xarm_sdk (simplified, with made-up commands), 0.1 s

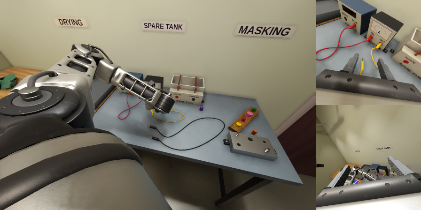R 291 100 578, 27 96 -7, 95 -27 -14, 110. L 388 453 85, 32 74 -60, 92 -39 1, 56. Base. Head 50 42. Camera 94 64 498, 48 57 -67, 77 -64 0
right.set_servo_cartesian([291.1, 100.3, 578.0, -116.8, -81.1, 11.0])
right.set_gripper_position(850)
left.set_servo_cartesian([387.8, 453.2, 84.9, 179.3, -53.4, 67.5])
left.set_gripper_position(433)
base.move(0.0, 0.0, 0.0)
head.move(50.1, 42.1)

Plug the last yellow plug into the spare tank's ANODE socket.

right.set_servo_cartesian([291.1, 100.3, 578.0, -116.8, -81.1, 11.1])
left.set_servo_cartesian([378.5, 443.2, 63.8, 179.8, -54.0, 74.6])
base.move(0.2, 0.1, 0.0)
head.move(50.0, 42.0)
